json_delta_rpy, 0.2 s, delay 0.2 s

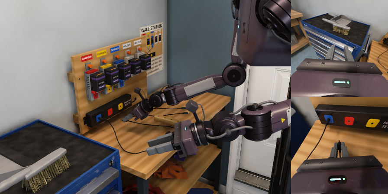R 594 -296 81, 79 -17 -59, -22 -98 0, 11. L 408 291 288, 94 0 -34, 0 -100 0, 30. Base. Camera 340 984 719, 11 -92 -37, -99 -11 -3

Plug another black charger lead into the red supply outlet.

{"right": {"position": {"x": 11.9, "y": -11.1, "z": 2.4}, "rotation": {"roll": -0.3, "pitch": 0.0, "yaw": -5.6}, "grip": 0.00}}
